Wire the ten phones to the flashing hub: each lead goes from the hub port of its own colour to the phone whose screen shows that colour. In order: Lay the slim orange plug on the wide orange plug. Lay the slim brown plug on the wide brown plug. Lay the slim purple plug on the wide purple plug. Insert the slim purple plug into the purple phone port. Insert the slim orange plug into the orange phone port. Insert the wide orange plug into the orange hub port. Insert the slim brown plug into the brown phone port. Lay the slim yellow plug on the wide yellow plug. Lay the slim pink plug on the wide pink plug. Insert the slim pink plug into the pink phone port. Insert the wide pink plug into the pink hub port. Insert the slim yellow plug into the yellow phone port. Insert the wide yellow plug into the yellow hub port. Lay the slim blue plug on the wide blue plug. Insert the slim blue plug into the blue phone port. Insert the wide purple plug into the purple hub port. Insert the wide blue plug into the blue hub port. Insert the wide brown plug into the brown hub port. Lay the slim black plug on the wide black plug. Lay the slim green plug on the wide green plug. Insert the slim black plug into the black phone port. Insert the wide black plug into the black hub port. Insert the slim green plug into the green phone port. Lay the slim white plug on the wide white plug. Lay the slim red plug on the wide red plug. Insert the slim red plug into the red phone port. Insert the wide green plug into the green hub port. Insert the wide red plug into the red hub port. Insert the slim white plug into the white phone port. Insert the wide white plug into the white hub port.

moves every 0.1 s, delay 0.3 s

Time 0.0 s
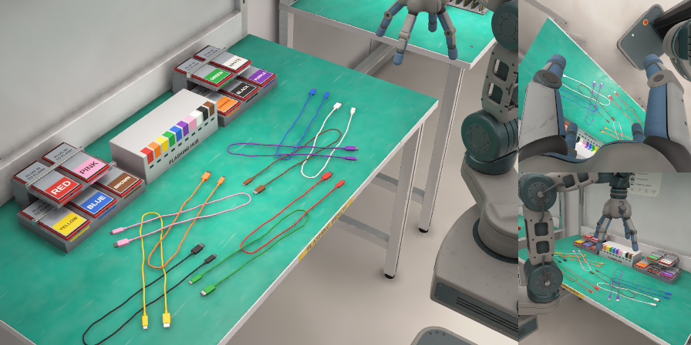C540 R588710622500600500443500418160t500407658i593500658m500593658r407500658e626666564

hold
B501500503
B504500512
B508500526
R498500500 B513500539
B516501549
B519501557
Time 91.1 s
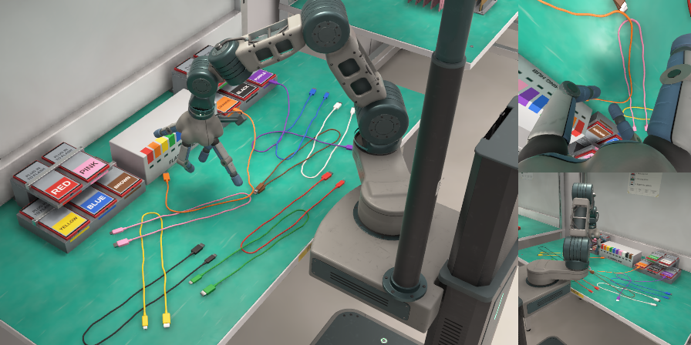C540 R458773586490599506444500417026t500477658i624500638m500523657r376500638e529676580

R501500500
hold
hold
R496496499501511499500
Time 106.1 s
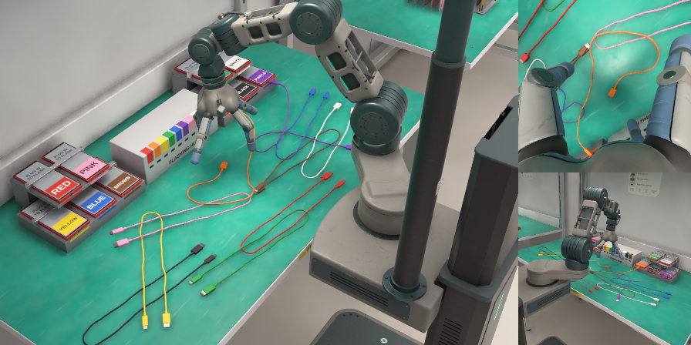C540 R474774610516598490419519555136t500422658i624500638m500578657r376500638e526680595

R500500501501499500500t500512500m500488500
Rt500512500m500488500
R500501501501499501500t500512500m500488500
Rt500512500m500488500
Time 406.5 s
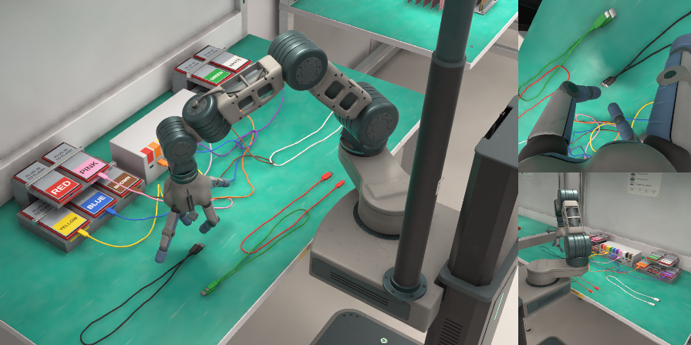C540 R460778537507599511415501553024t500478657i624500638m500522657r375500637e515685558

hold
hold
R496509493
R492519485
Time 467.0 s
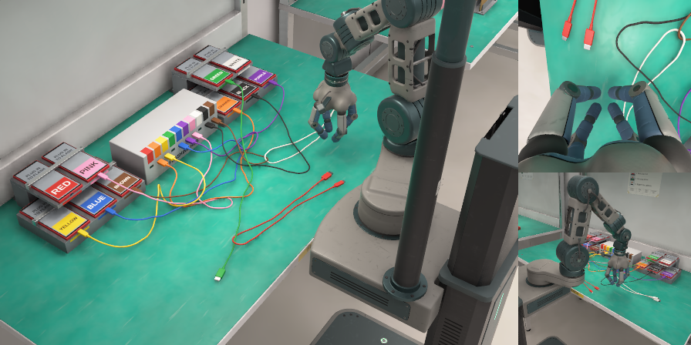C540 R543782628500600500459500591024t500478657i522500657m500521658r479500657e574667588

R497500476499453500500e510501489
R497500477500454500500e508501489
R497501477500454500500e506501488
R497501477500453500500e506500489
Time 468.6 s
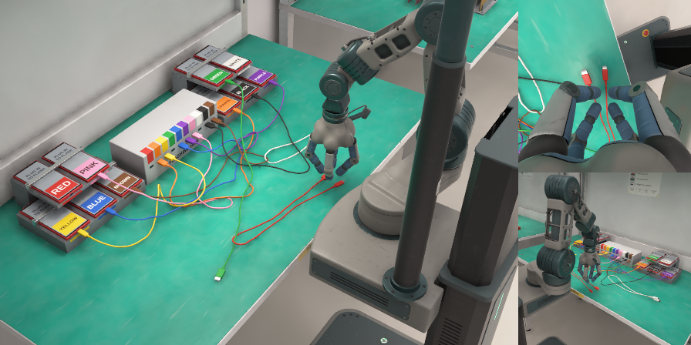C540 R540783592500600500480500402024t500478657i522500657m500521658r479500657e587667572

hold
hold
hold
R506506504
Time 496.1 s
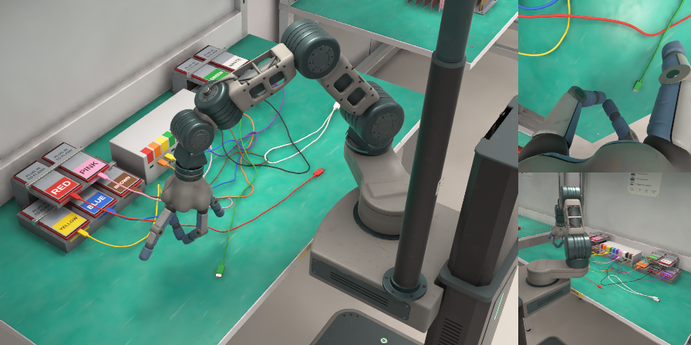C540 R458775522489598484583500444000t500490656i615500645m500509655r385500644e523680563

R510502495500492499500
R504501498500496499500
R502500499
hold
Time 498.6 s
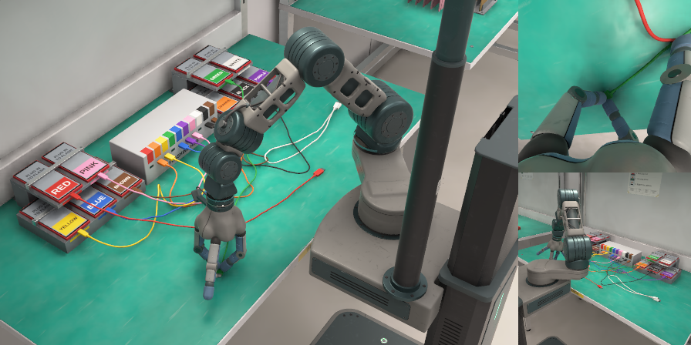C540 R474795521497598483599500485000t500491655i624500638m500508655r379500641e523684560

Rt500505497i493500506m500491495r503500502
Rt500506497m500490494r502500502
Rm500489493r502500502
Rt500507496m500488493
Rt500508496m500486492r502500501
hold
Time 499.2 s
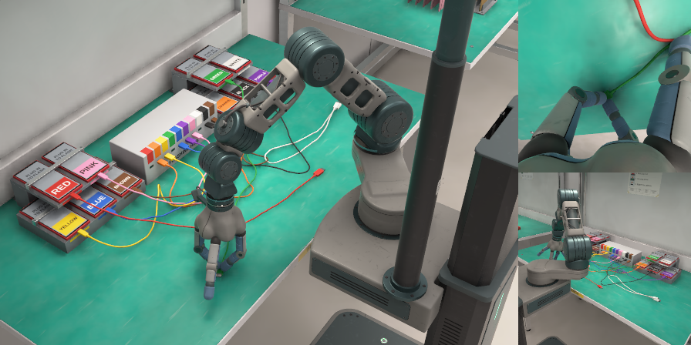C540 R474795521497598483599500484000t500491655i623500639m500508655r385500645e523684560

Rt500510494i493500506m500484490r502500501
Rt500511494m500483489r502500501
Rt500511493m500482488
Rt500512493i494500505m500481488r502500501
Rt500513492m500480486r502500501
R500494502499501500500m500479486r502500501
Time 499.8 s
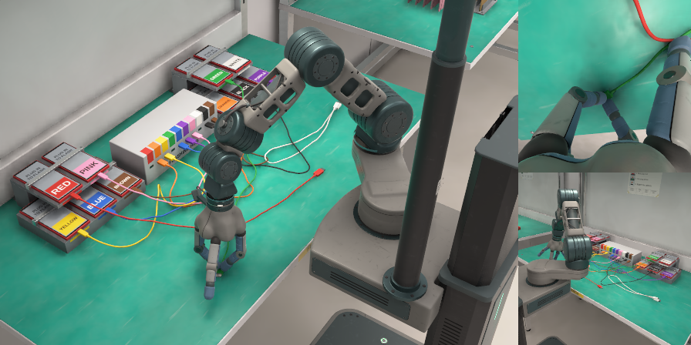C540 R474795521497599483599500484000t500491655i622500640m500508655r389500648e523684560

R499482505499503500500t500514491i494500505m500478484r501500501
R494475518499511501500t500515491i494500505m500477484r501500501
R488477536499522500500t500516490i494500504m500476483r503500502
R483482550499531500500t500512493i494500504m500481487r506500503
R481485556500535500500t500514491i494500504m500478484r506500504
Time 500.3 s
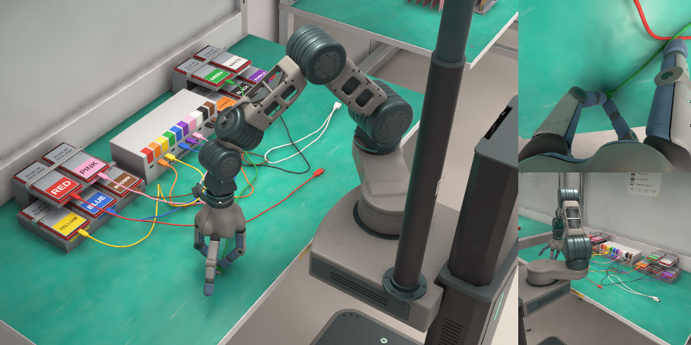C540 R474791522497598483598500482000t500492655i617500644m500508655r391500649e525682561

R481486558500536500500t500517489i493500505m500473481r506500503
R480487558500536500500t500518488i493500504m500472479r505500503e507502518
R480487558500536499500t500519487i496500502m500471478
R481487557500536500500i500500499m500470477r501500501
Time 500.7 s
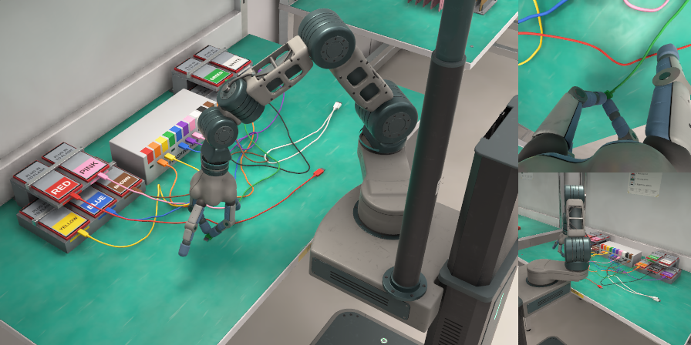C540 R468784538491598484587500450000t500492655i611500648m500508655r395500651e530678570

R480487557500536500500t500520486i498500501m500469476r499500499
R480487558501536500500t500521486i497500501m500468475r498500499
R480487557501536500500t500521485m500467474
R479488557500536500500t500522484i498500501m500467472
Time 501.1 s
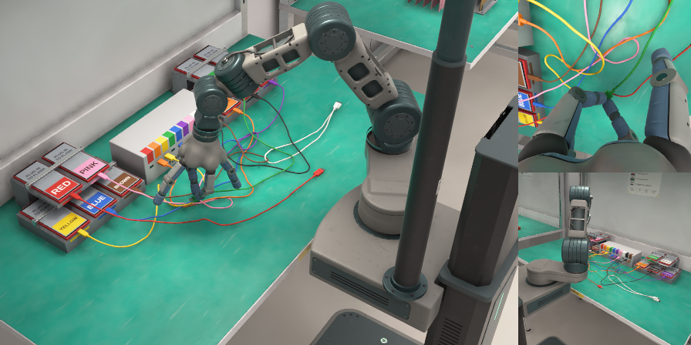C540 R459778563484598491549499413000t500492655i604500652m500508655r400500655e532679578

R479487557500536500500m500466471
R480488557501535500500t500523483i499500501m500465470r501500501
R479490551501530500500
R479496541501523500500t500524482i498500501m500463468r502500501
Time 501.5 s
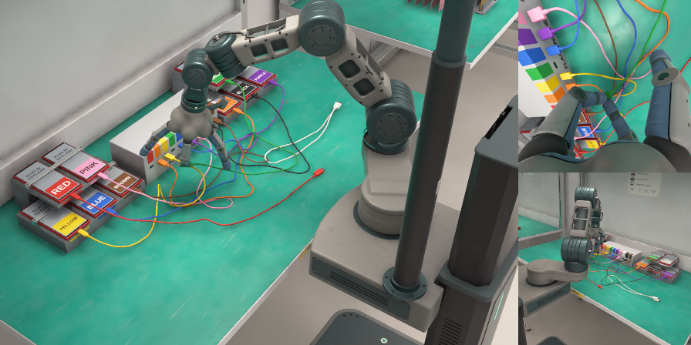C540 R449772591482598501490499400000t500492655i602500653m500508655r398500654e528680585

R481501529501514500500e478517509
R484503518501506501500t500526481i498500501m500462466e485513506
R489503510t500524482i498500501m500464468r502500501e490509504
R493503505t500519487i495500502m500470476r504500502e493504502
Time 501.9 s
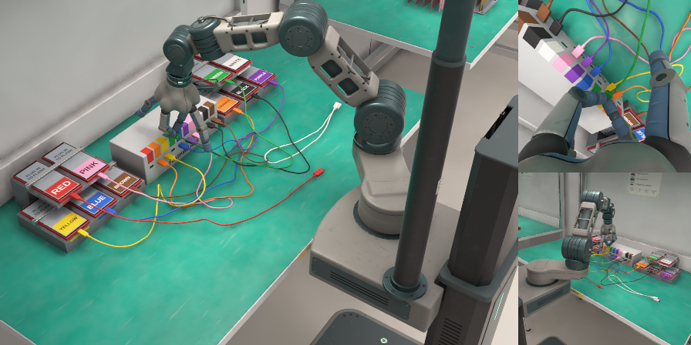C540 R441768611484598508451499413000t500492655i601500654m500508655r399500654e518685591

R497502501t500514491i493500503m500477484r506500503
R499501500t500511494i496500502m500482488r504500502
Ri499500500r502500500
Ri502500499r499500499
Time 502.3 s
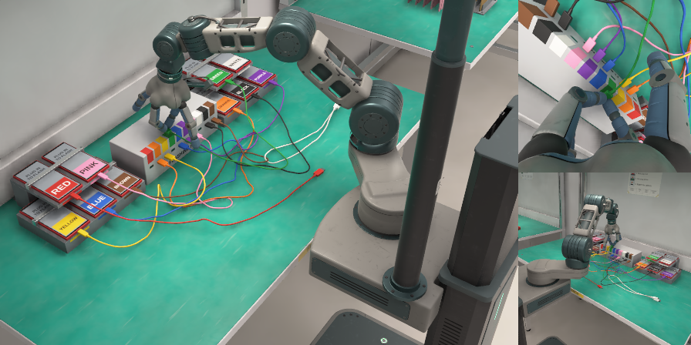C540 R435769618485598510444500417000t500492655i598500655m500508655r401500655e513689593

hold
R500502501
R500506502
R500507501502500502500
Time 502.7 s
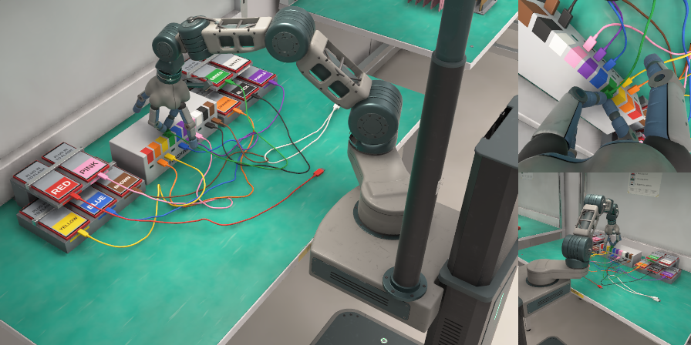C540 R435769618485598510444500417000t500492655i594500657m500508655r405500657e513689593

R502505500506500507500
R503503498508500511500t500513492i502500499m500480486r499500500
R504504498509500513500t500516490m500475483
R503504498509500513500t500519487m500471478
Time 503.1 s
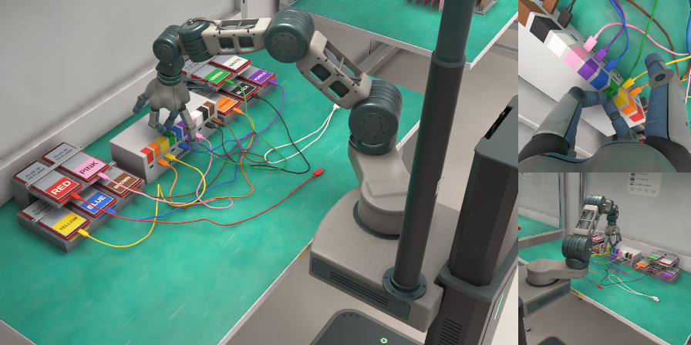C540 R434771619483598511444500417000t500492655i596500656m500508655r404500656e513689593

R504505498509500512500t500521485m500468474
R503504498507500509500t500524482m500464469
Rt500526480m500461465
R501504500501500501500
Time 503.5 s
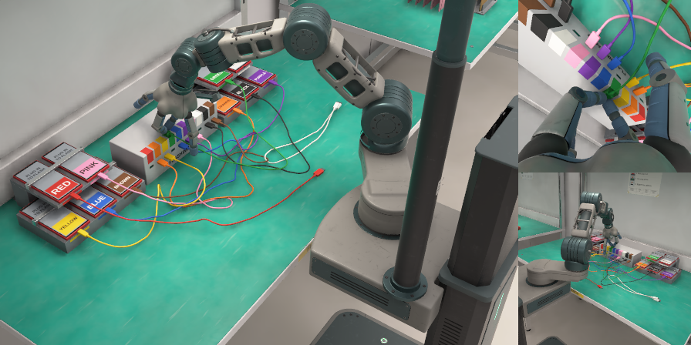C540 R435771618466591523444500417000t500492655i597500656m500508655r403500656e522685589

hold
hold
hold
hold
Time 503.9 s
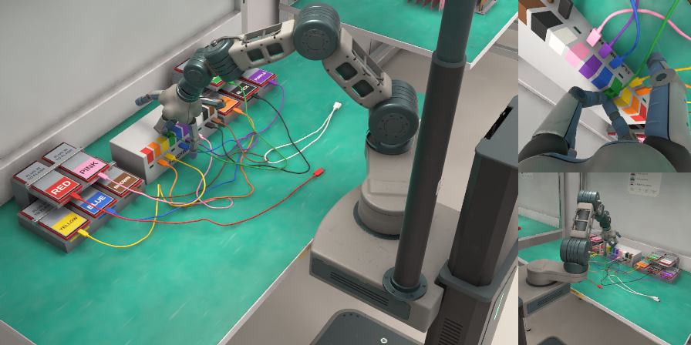C540 R435771618458586529444500417000t500492655i597500656m500508655r403500656e526684587

R507497494
R515491488
R525492481499500500500t500525482i499500501m500463468
R532500477499500499500t500520486i497500502m500469475r503500501
R531511478499500498500t500515490i494500503m500476483r504500502e520495490
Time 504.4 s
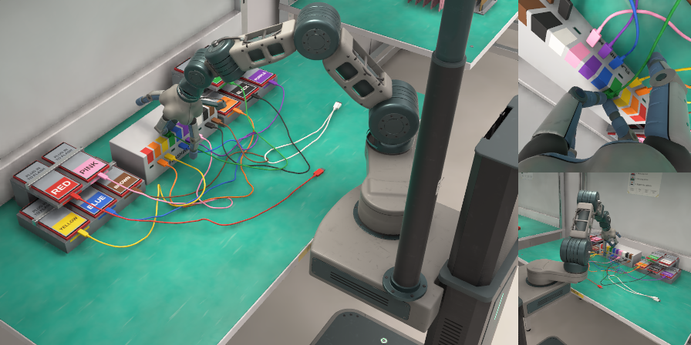C540 R436771617458586529444500417000t500492655i597500656m500508655r403500656e527683586

R525520482498500497500t500514491i497500501m500477484r503500501
R514526491t500514492i499500500m500478485r501500500
R503527498t500511493i502500499m500482488r499500499
R498520500i503500499r498500499
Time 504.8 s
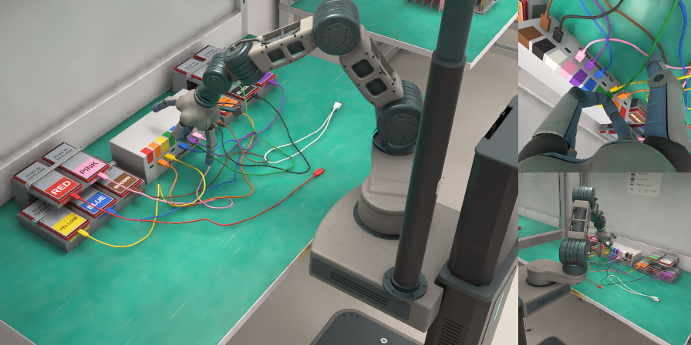C540 R447770610458586528444500417000t500492655i596500657m500508655r404500657e537679582

R499512500r497500499
R500505500
hold
R500501500
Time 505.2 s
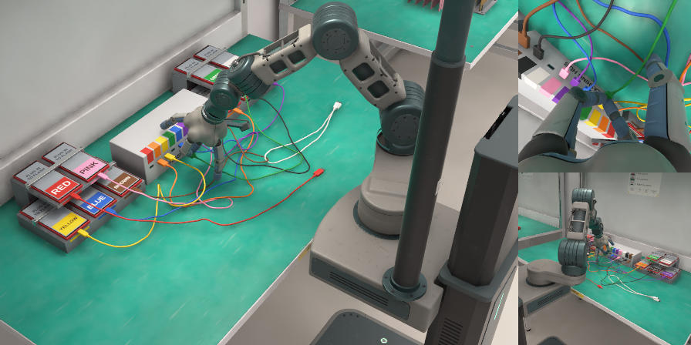C540 R452781606461588527444500417000t500492655i595500657m500508656r406500657e535681582

hold
R500500500
hold
hold
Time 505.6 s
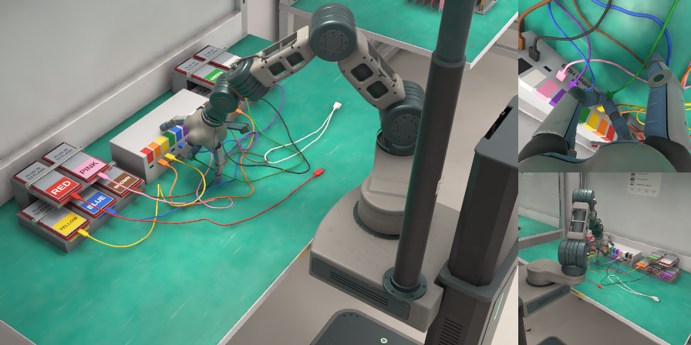C540 R452782606460588527444500417000t500492655i596500657m500508656r403500656e534682582

R493500506499499500500
R486501511498499499500
R484502513497499499500
R486501511
R490500508499500501500
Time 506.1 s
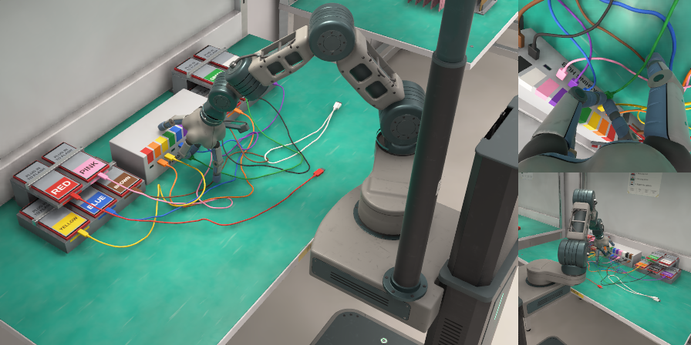C540 R451782607460588526444499417000t500492655i596500657m500508656r403500656e534682583

R494500505
R496499503
R497499502500500500500
R497499502t500513492i501500499m500479485
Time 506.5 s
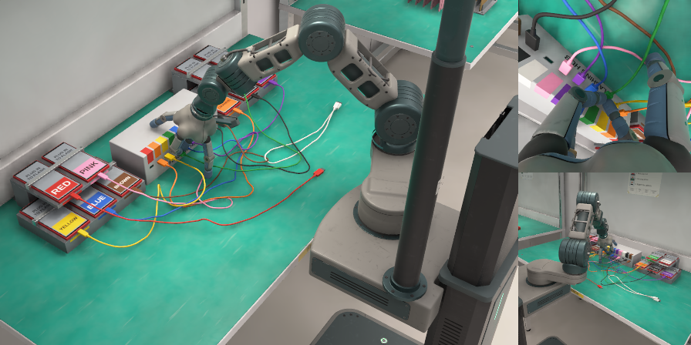C540 R444783612461589523445497417000t500492655i596500657m500508655r403500656e529685586

Rm500479486
Rt500512493m500481487
hold
hold
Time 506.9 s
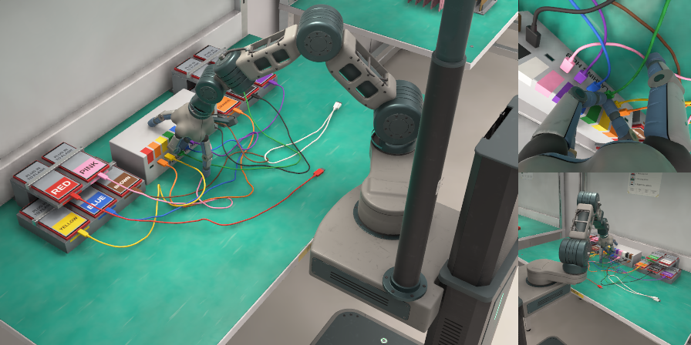C540 R443783613461589523445497417000t500492655i597500656m500508655r403500656e528685587

R499500501
R498501501
Rt500513492m500479486
R498500501t500516490m500474482
Rt500519487m500470477
Rt500522485m500467473
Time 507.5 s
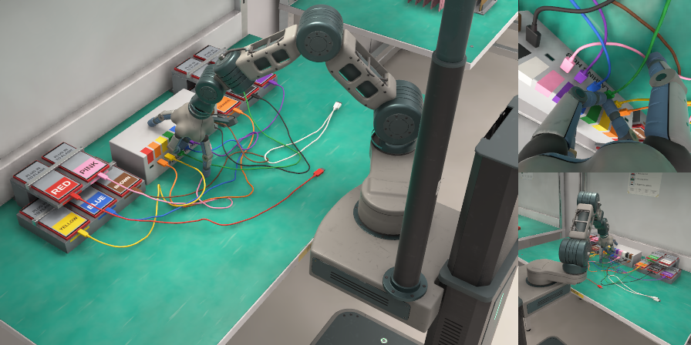C540 R443783613461589523445497417000t500492655i597500656m500508655r403500656e528685587

R499500501t500525482m500463468
Rt500527479m500460463
R498500502
R496500503
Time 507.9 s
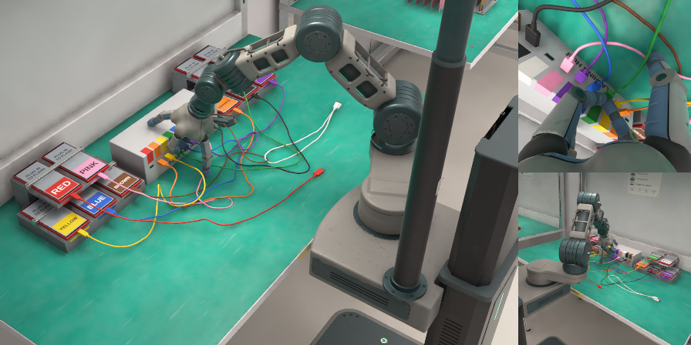C540 R443783613461589523445497417000t500492655i597500656m500508656r403500656e528685587

R495500504
R494500504
R494500504500500501500
hold
hold
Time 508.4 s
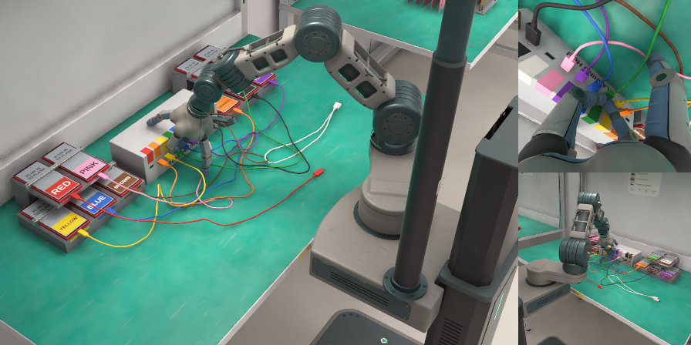C540 R442783613461589522445497417000t500492655i597500656m500508656r403500656e527686587

R495500503503502500500
R494500502505503498500
hold
hold
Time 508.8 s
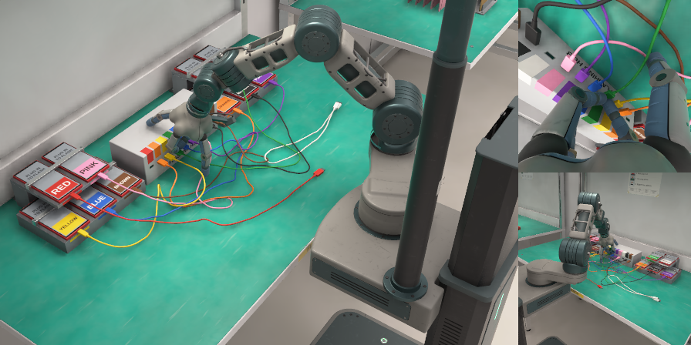C540 R442783613461590522445497416000t500492655i597500656m500508656r403500656e527686587

hold
R494500505
R493500506
hold
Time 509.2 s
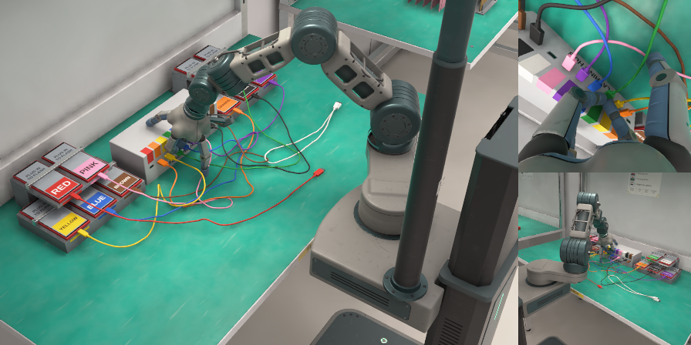C540 R442783613464590526443501418000t500492655i597500656m500508655r403500656e525686586

hold
hold
hold
Rr499500500
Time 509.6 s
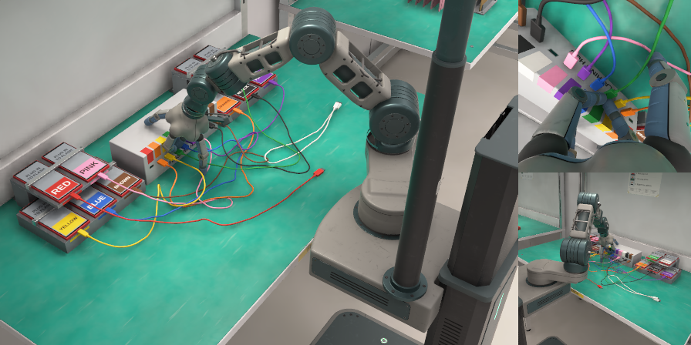C540 R441783614464590526443501418000t500492655i597500656m500508656r403500656e524686586

R498500502t500520486i507500497m500469475r493500496
Rt500505496i518500490m500489492r485500491
R498499501t500494502i520500487m500506501r476500484
R499499501t500492503i516500489m500508502
Rt500491503i512500490m500510503r488500491
Rt500492503m500509503r495500495
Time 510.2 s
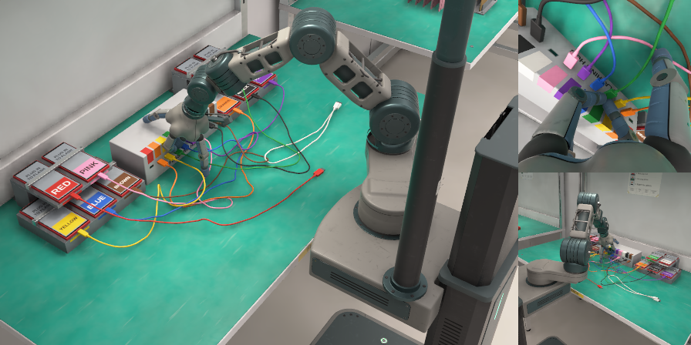C540 R441783614464589526443501418000t500492655i604500652m500508655r396500653e524686586

Rt500493502
Rt500495502m500506502
Rt500498501m500502501
R500500501t500505498i499500501m500493497r501500501
